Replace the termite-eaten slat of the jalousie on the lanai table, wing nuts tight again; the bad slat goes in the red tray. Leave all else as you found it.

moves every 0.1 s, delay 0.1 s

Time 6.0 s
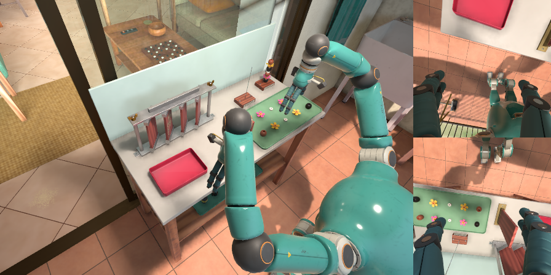C550 R590654427500600501433500426126t500425646i512574647m488574647e654631438 L519665351500600500567500574126t500575645i512426647m488426647e526641285

hold
R500498500 L500498500
R501493500e501494499 L501493500e500495500
R501487499e502487498 L501487499e501488500
R501482499e502482497 L501482499e502482499
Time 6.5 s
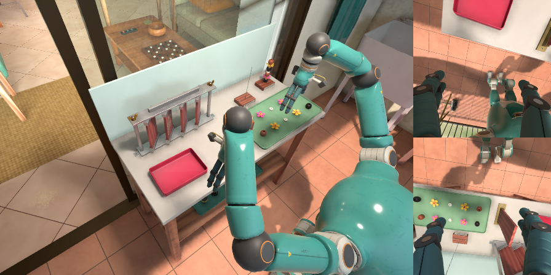C550 R590651427500600501433500426126t500425646i512574647m488574647e654630438 L519663351500600500567500574126t500575645i512426647m488426647e526641285

R500478499e501479496 L500478500e503479500
R500473500501500501500e500476494 L500473500501500501500e504476501
R500474500e501477494 L500473500e505476501
R501477499e500479495 L501477499e504478501
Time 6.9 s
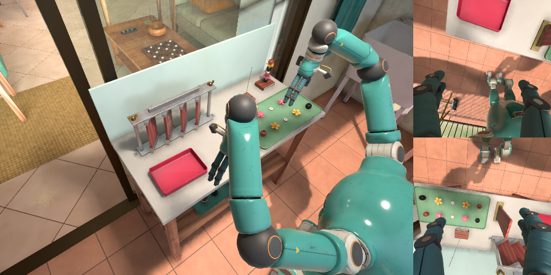C550 R590641426499600501433500426126t500425646i512574647m488574647e655621435 L519652350499600501567500574126t500575645i512426647m488426647e528632285

R501480500e501481497 L500481500e503480500
R500480500e501480497 L500480500e503480500
R500479500e501478496 L500478500e503478500
R501478499e502478496 L501477499e503477500
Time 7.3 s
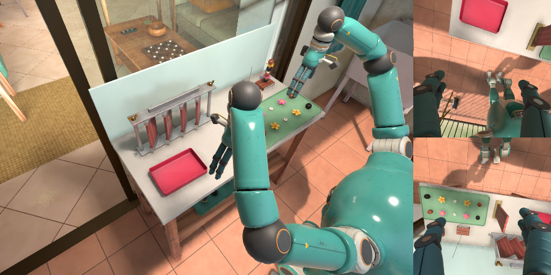C550 R590630426499600501433501426126t500425646i512574647m488574647e655609433 L519641350499600501567500574126t500575645i512426647m488426647e530620285

R501477499e502478496 L501478499e504478500
R501478500e502478496 L501478500e504478500
R500479500e502479497 L500479500e503479500
R500478500e502478496 L500478500500500501500e504478499
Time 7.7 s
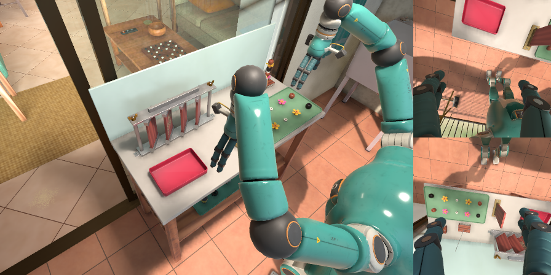C550 R591621426499600501433500426126t500425646i512574647m488574647e656602432 L520633350499600501567500574126t500575645i512426647m488426647e531612285

R500477500e502477495 L500477499e505477499
R500477499500500501500e502477494 L501477500e506477500
R500479500e502478493 L500479500e506478501
R499485502500500500500e501481493 L498484501500500499500e505482502
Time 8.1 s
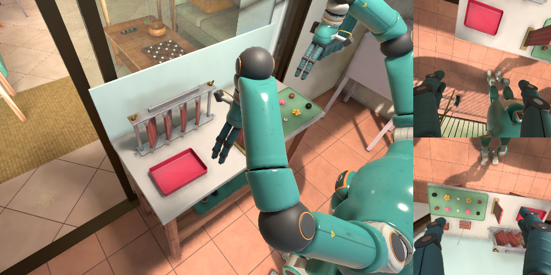C550 R591610426498600502433500426126t500425646i512574647m488574647e656589428 L520621350498600501567501574126t500575645i512426647m488426647e534600285

R498491502500500499500e501484493 L498491502e505485502
R496498502499500499500e498491495 L497498503499500499500e503491502
R497503503499500499500 L497503502
R498504502 L498504501
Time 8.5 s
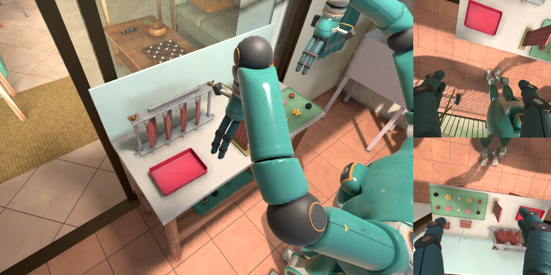C550 R590608426500600501433500426126t500425646i512574647m488574647e656585426 L519619350499600500567500574126t500575645i512426647m488426647e535595286

L500500500500500500500
hold
hold
hold
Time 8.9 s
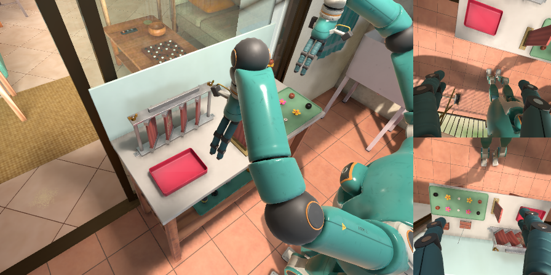C550 R590609427500600500433500425126t500425646i512574647m488574647e655586427 L519620351500600500567500574126t500575645i512426647m488426647e535596286

hold
hold
hold
hold
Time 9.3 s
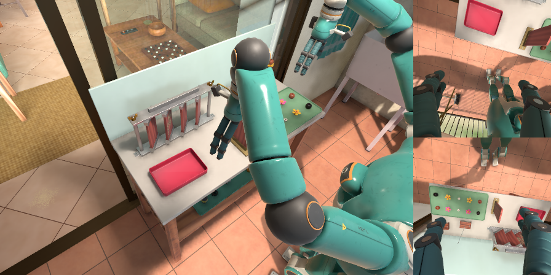C550 R589609427500600500433500425126t500425646i512574647m488574647e655586426 L519620351500600500567500574126t500575645i512426647m488426647e535596286

hold
B501501500
B504503498
B509507495
B514512492
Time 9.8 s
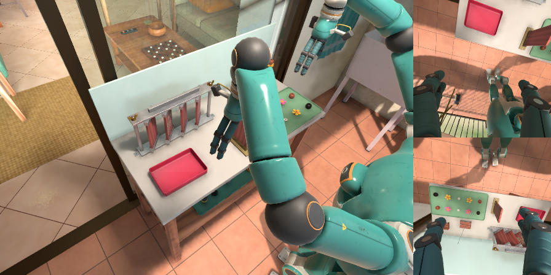C550 R589608427500600501433500426126t500425646i512574647m488574647e654586427 L518620351499600500567500574126t500575645i512426647m488426647e532596287

B519517490
B524521488
B529525485
B532528483
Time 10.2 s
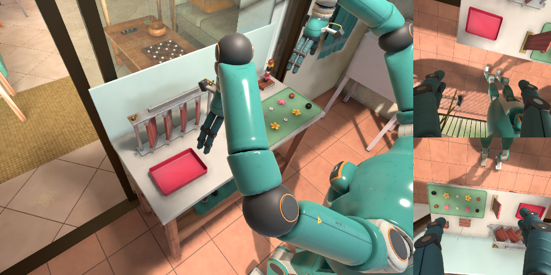C550 R581608429500600501431500428126t500425646i512574647m488574647e645586427 L507620356499600500570500572126t500575645i512426647m488426647e518596292

B535530481
B538532480
B541534479
B542536478
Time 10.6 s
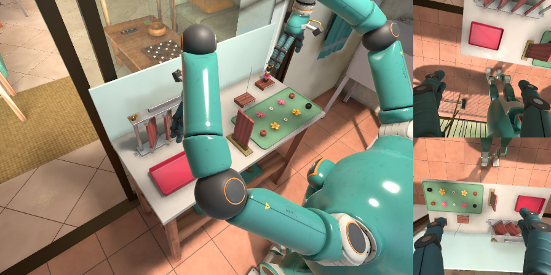C550 R568608433500600501427500432126t500425646i512574647m488574647e634586427 L491620364499600500573500568126t500575645i512426647m488426647e501596298

B543537477
B543537477
B542536478
B541535479
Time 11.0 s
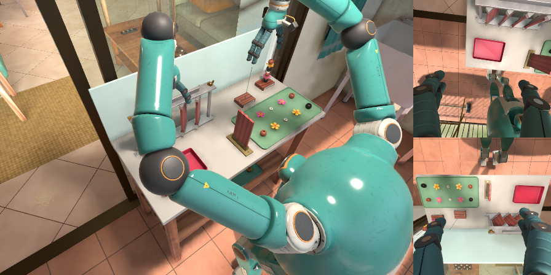C550 R551608440500600501423500437126t500425646i512574647m488574647e616586429 L469620376500600500578500563126t500575645i512426647m488426647e475596309

B540533479
B538532480
B534529482
B531527484
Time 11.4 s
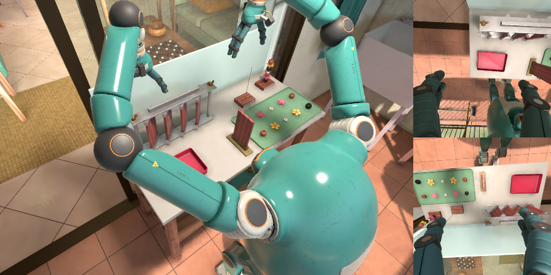C550 R534609448500600501418500442126t500425646i512574647m488574647e597586433 L448620390500600500582500557126t500575645i512426647m488426647e448596324

B527523486
B522519488
B517515491
B513511493
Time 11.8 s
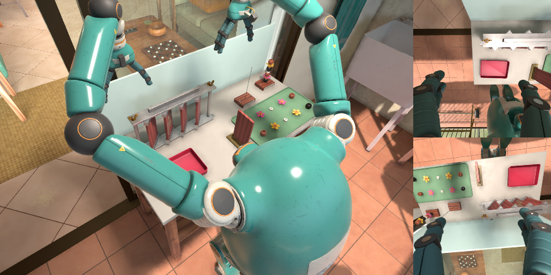C550 R526609452500600501416500445126t500425646i512574647m488574647e590586435 L437620398500600500584500554126t500575645i512426647m488426647e437596331

B507506496
hold
hold
hold
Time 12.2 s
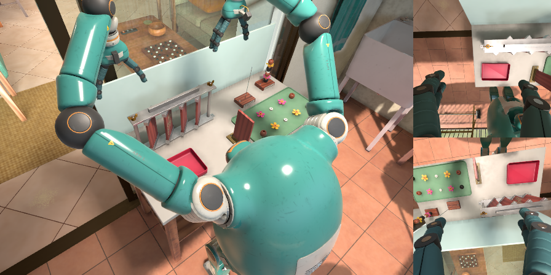C550 R523609454500600501415500447126t500425646i512574647m488574647e587586436 L434620400500600500585500553126t500575645i512426647m488426647e432596334

hold
hold
hold
R500500499
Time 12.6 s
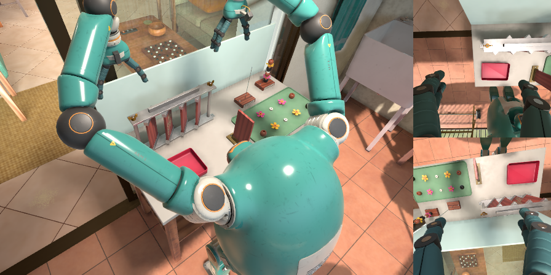C550 R523609454500600501415500447126t500425646i512574647m488574647e587586436 L434620400500600500585500553126t500575645i512426647m488426647e432596334

R499500498500498501500
R496502498499496502500
R494504498499494503500e504500500
R492505496499493504500e504498499
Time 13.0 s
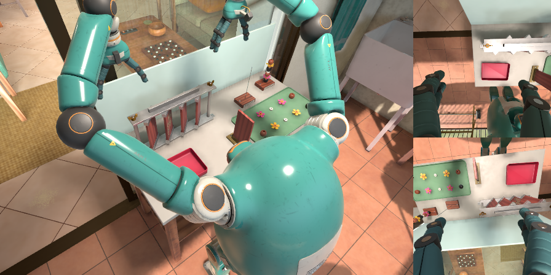C550 R522609453498600500418498443126t500425646i512574647m488574647e587586436 L434620400500600500585500553126t500575645i512426647m488426647e432596334

R491505494498491505500e504499500
R489506493498489506500e504502502
R488507493498488508500e507501502
R486509492497487508500e507501501
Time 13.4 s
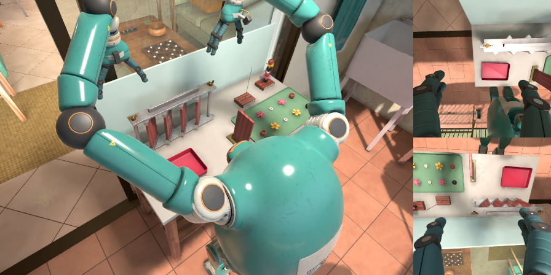C550 R518611451492600497426492434126t500425646i512574647m488574647e588586436 L434620400500600500585500553126t500575645i512426647m488426647e432596333

R485508489497486509500e508500500
R484508487497485511500e508501502
R484509485496484512500e509501502
R483508485496483513500e510502502
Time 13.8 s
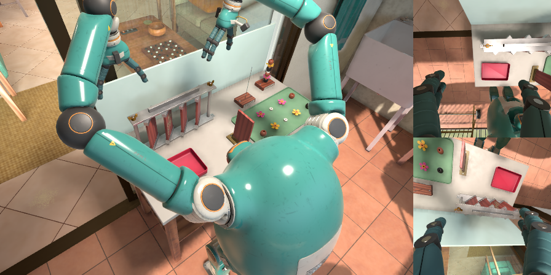C550 R511615447479597491443480420126t500425646i512574647m488574647e591586436 L434620400500600500585500553126t500575645i512426647m488426647e432596334

R482509483497483514500e510502502
R482509483497484516500e510501502
R482506482497484517500e512502502
R483507481497485518500e511503503
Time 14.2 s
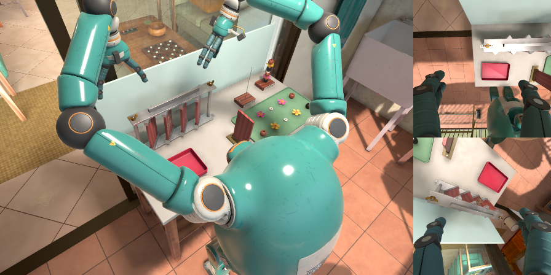C550 R503619440463590479471467410126t500425646i512574647m488574647e595586437 L434620400500600500585500553126t500575645i512426647m488426647e432596334

R483505482497487520500e513502502
R484505484497488521500e512502502
R485504486498490521500e513503502 L500500500
R486500488500493522500e514503502
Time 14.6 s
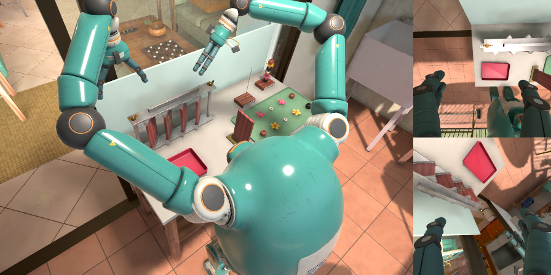C550 R493621431442574466504460408126t500425646i512574647m488574647e601587438 L434620400500600500585500553126t500575645i512426647m488426647e432596334

R487503493500496522500e514505503
R489502498502499522500e515504502
R490503503503503521500e515503501
R491501507505506521500e514502500
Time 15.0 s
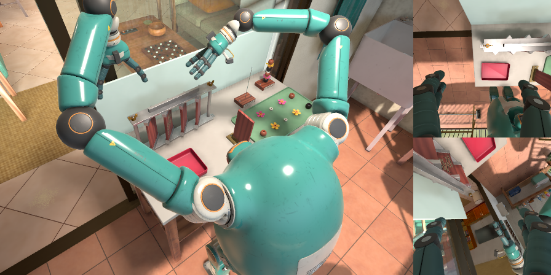C550 R488622429425555464519466408126t500425646i512574647m488574647e606589438 L434620400500600500585500553126t500575645i512426647m488426647e432596334

R492499511508508520500e513504501
R491493514511510520500e510504501
R489484516514512519500e506503501
R488476517517514517500e503499499
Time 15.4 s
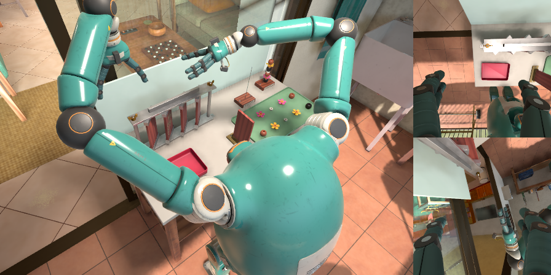C550 R484620433408534479516483403126t500425646i512574647m488574647e611590438 L434620400500600500585500553126t500575645i512426647m488426647e432596334

R489471516519514515500e500498499
R491472516521515512500e498499500
R495475518522517508500e497499500
R500479518521518503500e496498499
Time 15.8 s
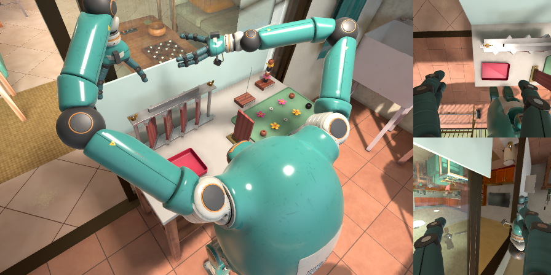C550 R480609442401516506496514401126t500425646i512574647m488574647e611589438 L434620400500600500585500553126t500575645i512426647m488426647e432596333

R504484517521518498500e496499500
R508491517521518493500e496499500
R513497516520517489500e496500500
R518502516520516485500e498500500
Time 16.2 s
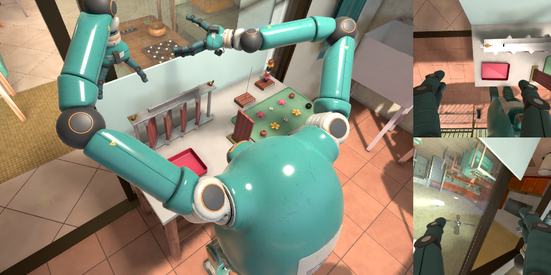C550 R482602451409513539471548417126t500425646i512574647m488574647e609589438 L434620400500600500585500553126t500575645i512426647m488426647e432596334

R522506517520515481500e498499499
R526507517520514478500e501497498
R530511517519513475500e502499499
R533510517518512474500e504498498
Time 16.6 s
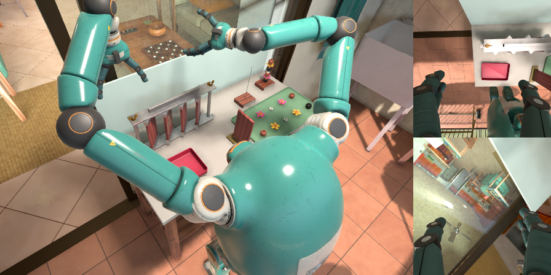C550 R493604458426524563475577441126t500425646i512574647m488574647e610588437 L434620400500600500585500553126t500575645i512426647m488426647e432596333

R535512517516510472500e505500499
R536508516515508471500e506499498
R537511514513507469500e505500499
R538512512509507469500e504500499
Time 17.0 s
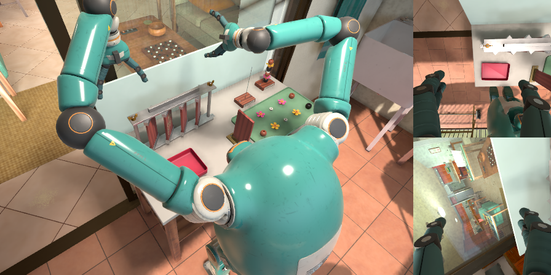C550 R508609464446534577501592460126t500425646i512574647m488574647e612589437 L434620400500600500585500553126t500575645i512426647m488426647e432596334

R539516511504507468500e504499499
R539522510497506468500e501501500
R535528507487507472500
R526533504480507480500
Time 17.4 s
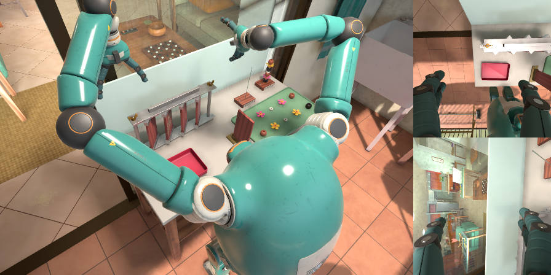C550 R528618468477554581544580459126t500425646i512574647m488574647e614589437 L434620400500600500585500553126t500575645i512426647m488426647e432596334

R515529499477508488500
R509527496477509493500e492503504
R506524494477508496500e493501502
R503520493478508498500e494501502
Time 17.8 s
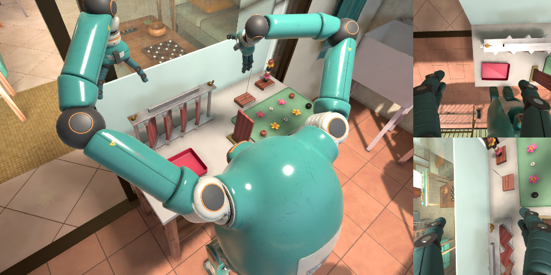C550 R535632467496581558548553430126t500425646i512574647m488574647e611590439 L434620400500600500585500553126t500575645i512426647m488426647e432596334

R502516491480508499500
R501515491482507499500
R499512491483506500500e495502502
R499508491484505500500
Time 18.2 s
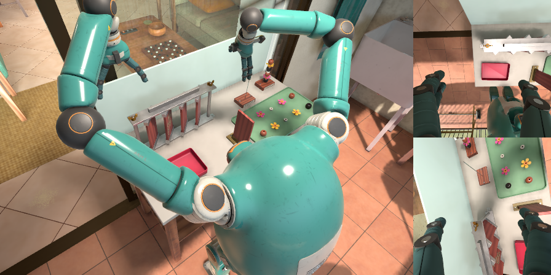C550 R536638463501594535541532414126t500425646i512574647m488574647e609592440 L434620400500600500585500553126t500575645i512426647m488426647e432596334

R498505491486505501500
R498505492488504501500
R498503493489504501500
R498502494491503500500e498500500
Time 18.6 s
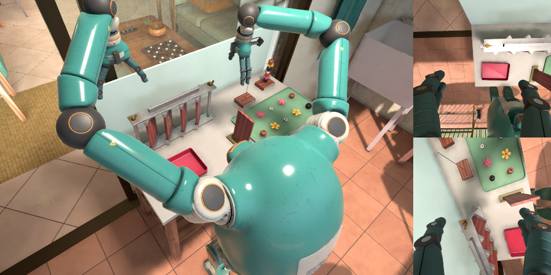C550 R535641458501599512533511406126t500425646i512574647m488574647e607593441 L434620400500600500585500553126t500575645i512426647m488426647e432596334

R498502495493502500500e498500500
R498501496494502501500e499500500
R499501498495502501500
R499499499
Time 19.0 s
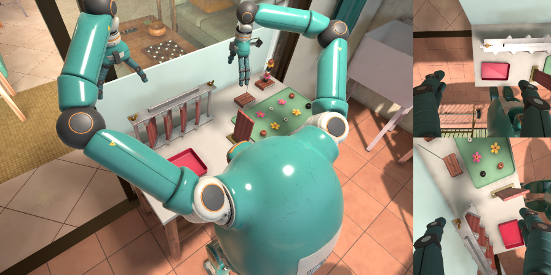C550 R534642456501600502530502405126t500425646i512574647m488574647e606593442 L434620400500600500585500553126t500575645i512426647m488426647e432596334

R500500499499500500500
hold
hold
Rt500501500i500499500m500499500 L500501501500499500500t500499500i500501500m500501500
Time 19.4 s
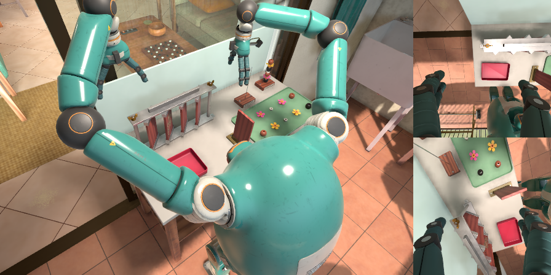C550 R534642456500600500529500404126t500425646i512574647m488574647e606593442 L434620400500600500585500553126t500575645i512426647m488426647e432596334

R499501501t500509500i500491500m500491500 L500504502500494500500t500491500i500509500m500509500e501498500
R498502502t500512500i500488500m500488500 L499509503500489500500t500488500i500512500m500512500e502496497
R496502503500499500500t500511500i500489500m500489500 L499511505500485500500t500489500i500511500m500511500e503495496
R493503504500498500500t500508499i500490499m500490499 L498513506500483500500t500492500i500511500m500511500e503495498
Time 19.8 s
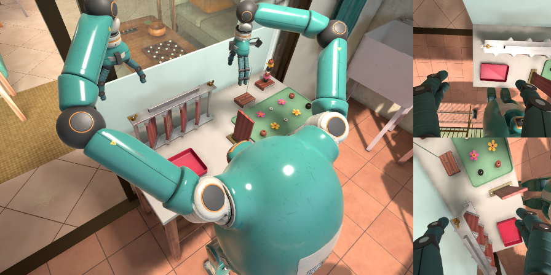C550 R533642456500600500529500404116t500433646i512566647m488566647e606593442 L434622401500600500580500560116t500567646i512434647m488434647e433595333

R491504506500498500500t500507500i500489500m500489500 L498514506500482500500t500493500i500511500m500511500e502497498
R489506507500497500500t500506500i500489500m500489500 L498514506500482500500t500494500i500511500m500511500
R487507509500496500500t500506500i500488500m500488500 L498514506500482500500t500494500i500511500m500511500
R485507510500496500500t500507500i500489500m500489500 L499513506500482500500t500494500i500511500m500511500
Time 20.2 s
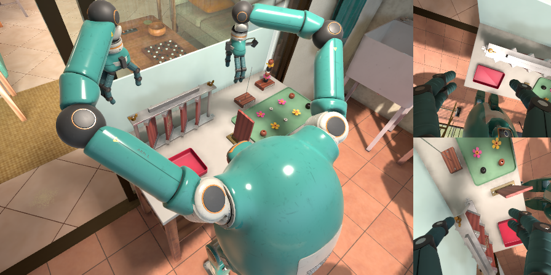C550 R529645459500600500533500406091t500443646i512551647m488551647e600595443 L433628404500600500559500581091t500557646i512449647m488449647e433594333

R484508511500496500500t500508500i500489500m500489500 L499514505500482500500t500493500i500511500m500511500
R484509511500496500500t500508500i500488500m500488500 L498514506500482500500t500492500i500511500m500511500
R484508511501496500500t500509500i500488500m500488500 L498513506500482500500t500491500i500512500m500512500
R484509511501496500500t500509500i500488500m500488500 L498514506500482500500t500491500i500512500m500512500
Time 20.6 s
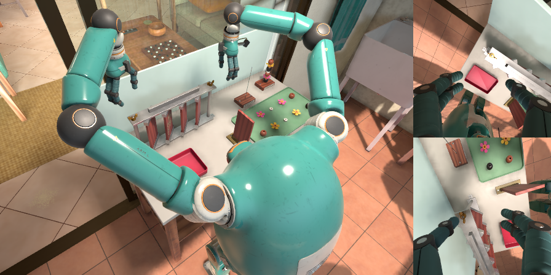C550 R522648464500600500539500408069t500452646i512538647m488538647e593598445 L433634407500600500535500594070t500549646i512461647m488461647e433596334

R484509511500496500500t500509500i500495500m500495500e483505500 L498514505500482500500t500491500i500505500m500505500
R485509511500495500500t500510500i500495500m500495500e482505500 L499514506500482500500t500491500i500506500m500506500
R486510510500495500500t500512500e484506500 L499513506500483500500t500489500
R488511508500495501500t500503499i500495499m500495499 L498513506500483500500t500499499i500502499m500502499
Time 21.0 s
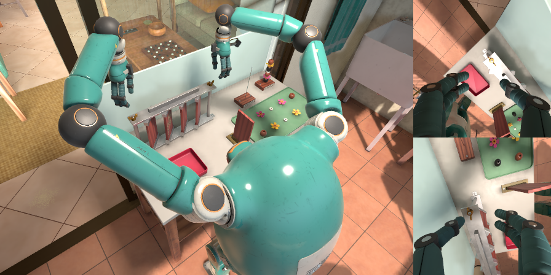C550 R516651469501600500544500410051t500462646i512530647m488530647e587600445 L432640409500600500511500599053t500539646i512469647m488469647e432597336

R490510507501496501500t500514497i500487497m500487497 L498514506501482500500t500490498i500509498m500509498
R492510506501496500500t500503499i500498499m500498499 L499514506501482500500t500496500i500501500m500501500
R493510504500495500500t500514497i500492498m500492498 L499514505500482500500t500495500
R494510504500495500500t500498501i500506501m500506501 L498515506500482500500t500495499i500502500m500502500e501501505
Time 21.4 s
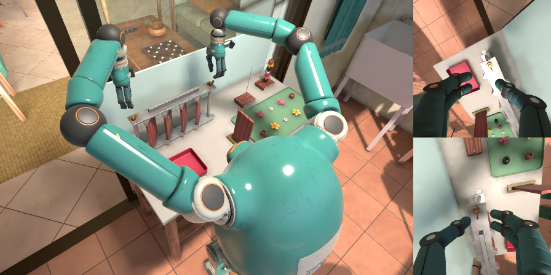C550 R512656472500600500550500414031t500473644i512521645m488521645e582603446 L432646411500600500484500599038t500530645i512476646m488476646e432598337

R495511504500496500500 L498517506500482500500t500499500i500498500m500498500
R495511503500496500500 L498518506500483500500
R496513502500496500500i500503501m500503501 L498524506499483500500
R497509502500496500500 L498524507500483500500
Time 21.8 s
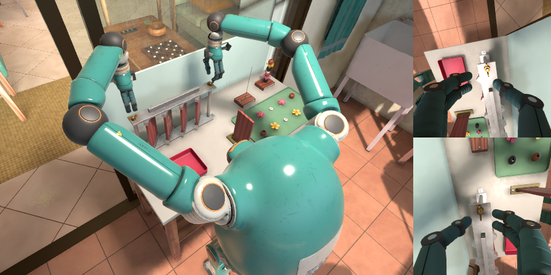C550 R510660474500600500556500417036t500472645i512526646m488526646e579606446 L431653414500600500458500591037t500528645i512474646m488474646e432600339

R499505501 L499522506500487500500
R499503500500499500500 L499517504500492500500
R499501500 L499510501501496500500
L500504500
